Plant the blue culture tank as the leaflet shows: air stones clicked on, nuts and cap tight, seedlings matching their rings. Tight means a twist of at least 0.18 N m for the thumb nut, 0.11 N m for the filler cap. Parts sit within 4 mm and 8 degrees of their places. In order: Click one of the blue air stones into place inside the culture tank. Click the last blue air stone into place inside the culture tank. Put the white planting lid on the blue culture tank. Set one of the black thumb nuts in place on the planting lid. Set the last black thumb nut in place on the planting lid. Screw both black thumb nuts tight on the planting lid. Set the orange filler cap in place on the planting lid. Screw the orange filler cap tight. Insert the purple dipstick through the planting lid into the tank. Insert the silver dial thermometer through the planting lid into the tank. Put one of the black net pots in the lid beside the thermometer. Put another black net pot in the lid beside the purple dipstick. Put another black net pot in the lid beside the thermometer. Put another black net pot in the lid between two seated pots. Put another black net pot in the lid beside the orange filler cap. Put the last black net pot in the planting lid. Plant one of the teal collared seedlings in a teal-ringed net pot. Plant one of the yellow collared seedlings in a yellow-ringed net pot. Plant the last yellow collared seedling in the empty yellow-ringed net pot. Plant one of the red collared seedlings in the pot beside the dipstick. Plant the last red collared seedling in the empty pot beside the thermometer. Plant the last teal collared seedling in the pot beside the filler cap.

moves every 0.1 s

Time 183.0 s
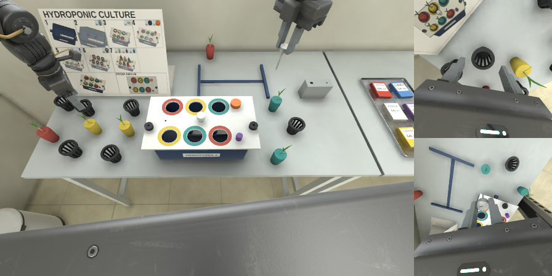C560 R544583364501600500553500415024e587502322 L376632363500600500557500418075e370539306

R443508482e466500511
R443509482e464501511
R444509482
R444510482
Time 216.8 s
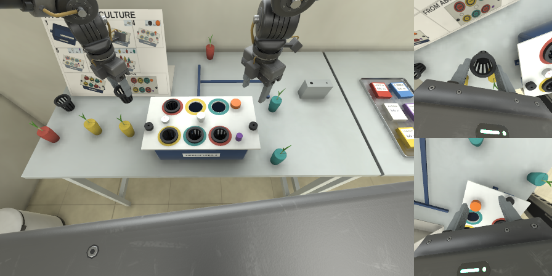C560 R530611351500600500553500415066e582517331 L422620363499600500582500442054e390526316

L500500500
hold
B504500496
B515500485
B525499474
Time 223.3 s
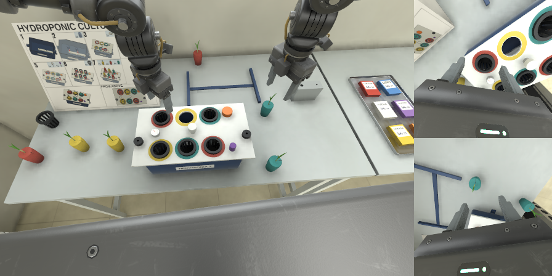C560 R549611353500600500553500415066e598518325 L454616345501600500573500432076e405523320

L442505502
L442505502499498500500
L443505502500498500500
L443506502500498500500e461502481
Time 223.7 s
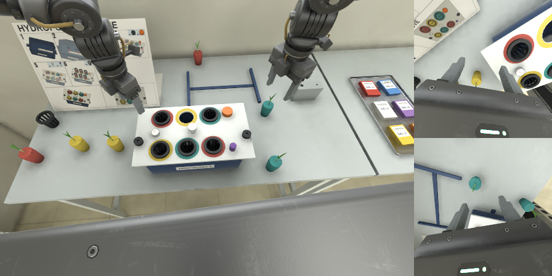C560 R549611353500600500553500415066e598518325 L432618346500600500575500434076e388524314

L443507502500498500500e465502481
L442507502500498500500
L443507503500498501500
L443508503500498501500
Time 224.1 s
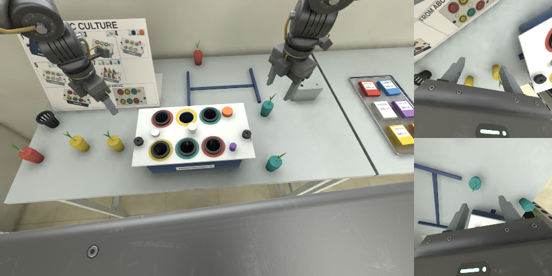C560 R549611353500600500553500415066e598518325 L409621347500600500577500436076e374526306

L443508502500498500500
L442508502500498500500
L443507502500498500500
L442508502500498501500
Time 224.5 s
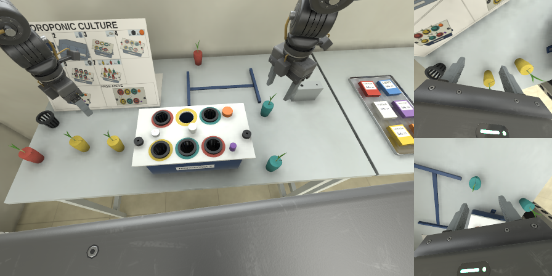C560 R549611353500600500553500415066e599518325 L387624348501600499579499438076e364529299

L443508502500498501500e482513485
L443509502500498501500e485514488
L443509503500498500500
L442510503500498500500e490514492
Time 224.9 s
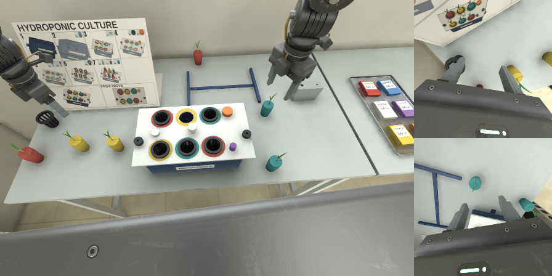C560 R549611353500600500553500415066e598518325 L364627350501600499580499440076e358534294

L444510502501498500500e493516496
L451512501
L460511501500499501500
L476508501500499501500
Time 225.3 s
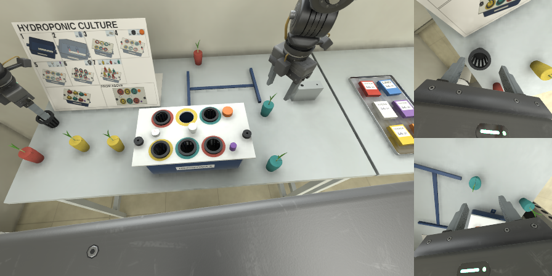C560 R549611353500600500553500415066e599518325 L346632350501600499581499442076e356539294

hold
hold
hold
hold
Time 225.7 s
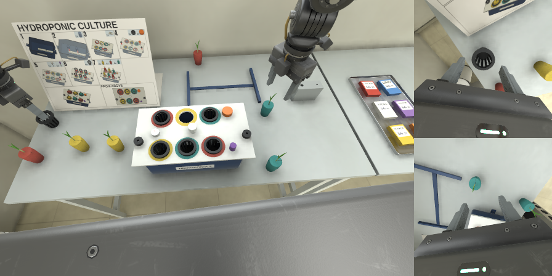C560 R549611353500600500553500415066e598518325 L345632351500600500582500442076e356540294

L501509500
L501517500
L501520500500499500500e498516501
L501515500501499500474e499515499
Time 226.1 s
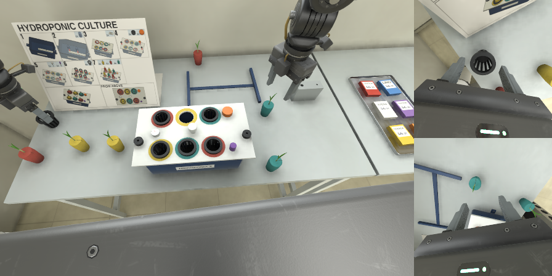C560 R549611353500600500553500415066e598518325 L346638351500600500582500443076e357544295

Re498498500 L500509499
hold
L500500500
hold
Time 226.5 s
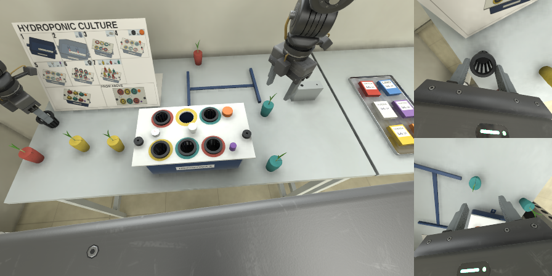C560 R549611354500600500553500415066e598518325 L346640351500600501582500443055e356546294

hold
hold
L500501500500500500491
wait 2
R502504509500500500492 L500490500
R504509517 L502478500
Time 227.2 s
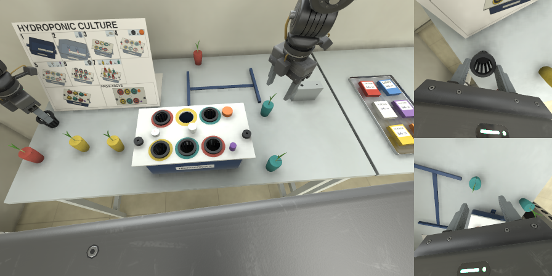C560 R549611354500600500553500415066e598518325 L346639351500600500582500443054e356545294

R504515520 L515466499500500500504
R504516516500500499500 L530462498499499500500
R503512509 L545465497499498500500
L553472497499497500500
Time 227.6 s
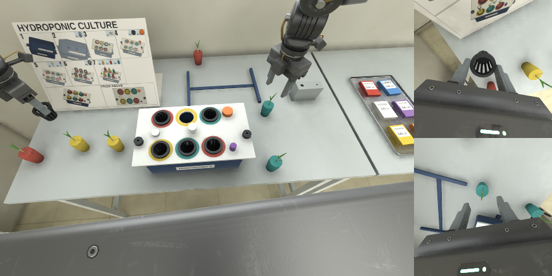C560 R551616361501600499553499415058e596522328 L355625350500600500583500444054e355537292

L557479497e506484503
L559482496500498500500e510483507
L560485496500498499500e513484510
L560487496500498499500e517483513
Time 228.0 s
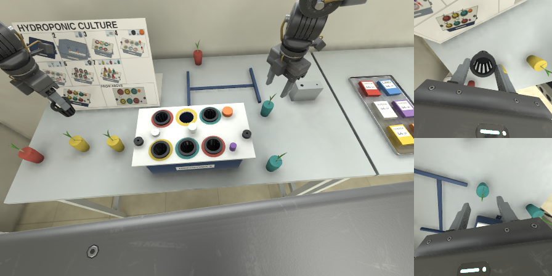C560 R551617361501600500553499415058e596522328 L378618348499600501584501446054e358530294

L560488496499498499500e521482516
L560489496500498500500e524484518
R500500500 L560490496500497500500
L560490496
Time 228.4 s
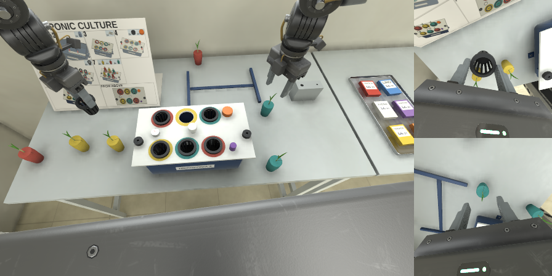C560 R551617361501600500553499415058e595522328 L401614347499600501586501449054e367524300

L561491496499498499500e534484521
L561491496499498499500e537483521
L561492496500498499500e540486521
L561492496500498500500
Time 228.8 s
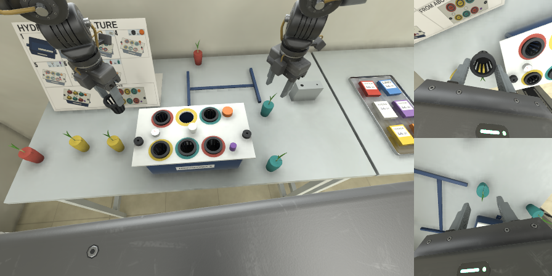C560 R551617361501600500553499415058e595522328 L425610345500600500588500452054e381519308

R500500500 L560494496500498500500
L559494496500498499500
L560495496500498499500
L560497496500498500500
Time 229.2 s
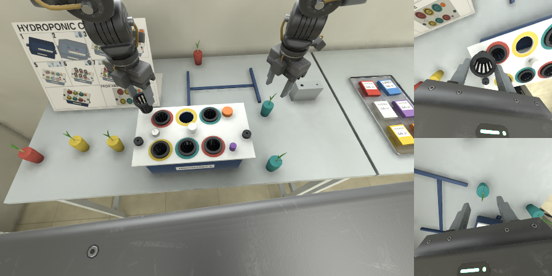C560 R551617361501600500553499415058e596522328 L448608343500600500589500454054e398518316

L560500496500498500500
L558504496500498500500
L549511496500498499500
L537516497500498499500e534511508
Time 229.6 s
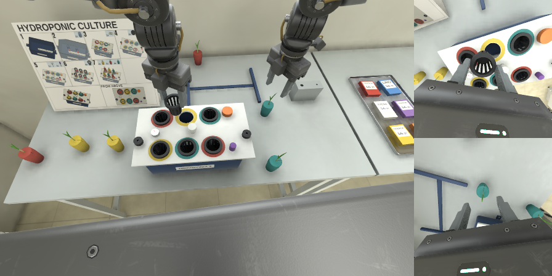C560 R551617361501600500553499415058e595522328 L470609341500600500590500457054e416520321

L520513499
L508505500
hold
hold
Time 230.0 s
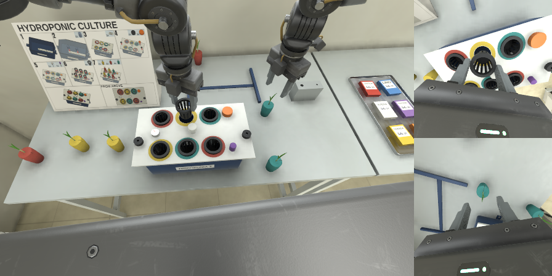C560 R551617361501600500553499415058e595522328 L476613341500600500591500458054e422522322

hold
L499510500501500500500
L499521501
L499529500
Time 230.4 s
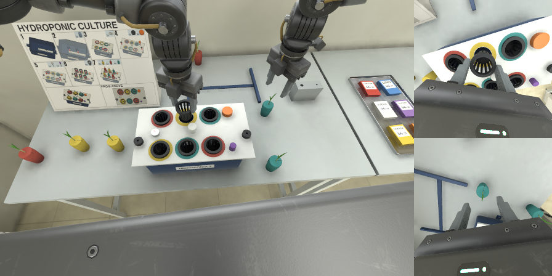C560 R551617361501600500553499415058e595522328 L476616341500600500591500458054e421525323

L499529501
L499525500
L500518500500500500512
L500510500
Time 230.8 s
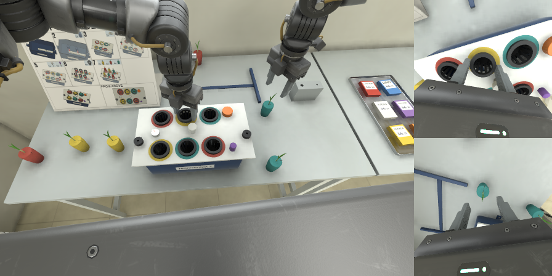C560 R551617361501600500553499415058e595522328 L476626341500600500591500458057e422532324

hold
hold
hold
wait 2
R499517499500500501500
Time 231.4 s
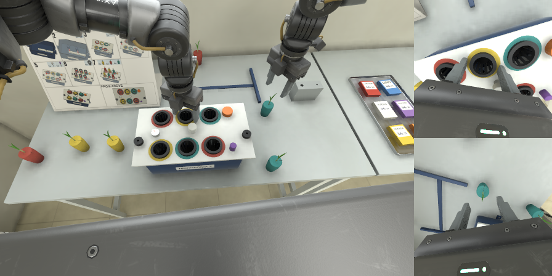C560 R551617361501600500553499415058e595522328 L476627341500600500591500458066e423532325

R498535499
R499546499e497527509
R499543501e493524509
R499534500501500500500
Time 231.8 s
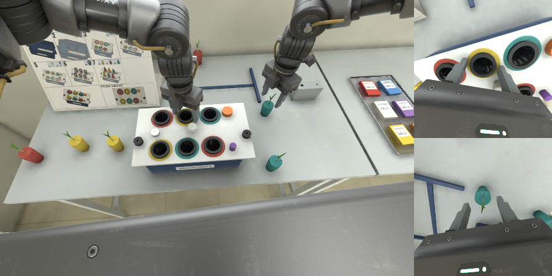C560 R550632361500600499553499415058e594531331 L476627341500600500591500458066e422532324

R499524499501500500464
R500512499
R500505500
hold
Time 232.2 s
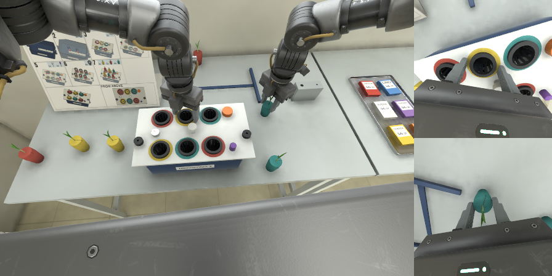C560 R550638361500600500553500415037e593536332 L476627341500600500591500458066e422532325

hold
hold
R500500500
hold
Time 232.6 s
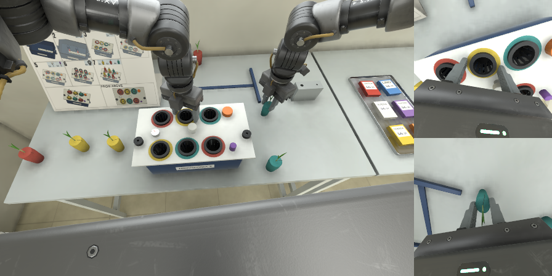C560 R550638361500600500553500415027e593536332 L476627341500600500591500458066e422532325

hold
hold
R500490500500500500493 L500489500
R500477500500500500504 L497479499
R497461498 L482475496
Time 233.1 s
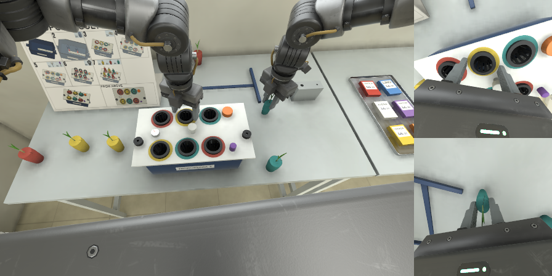C560 R550635361500600500553500415026e594533331 L475624341500600500591500458066e422530324

R494452494 L464478492500500500492
R485447490e497465491 L450484490500500500500e454483488
R478450486e490466493 L445489490
R470457481e485469495 L444494489
